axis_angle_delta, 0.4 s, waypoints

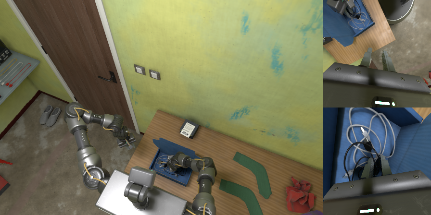R 464 51 50, 27 23 -94, 78 51 35, 22. L 378 297 319, 0 -18 -98, -71 70 -12, 30. Base. Camera -61 -196 1793, 46 25 -85, 41 -91 -5

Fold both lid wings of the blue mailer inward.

right position: -2.6 -2.4 9.3
left position: 0.0 0.0 0.0
base: 0.0 0.0 0.0
